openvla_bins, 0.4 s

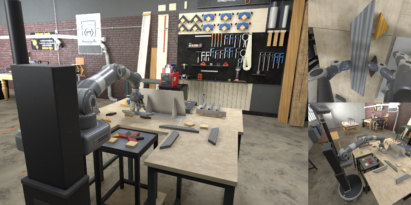R -145 79 1666, 1 96 30, 34 -28 90, 41, tips 0 -34 158, 30 101 173, 0 30 161, -30 106 171. Base. Camera 543, 1 -97 -24

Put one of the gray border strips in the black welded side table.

129 129 121 128 128 128 43 128 128 128 128 128 128 128 128 128 128 128 128 128 128 128
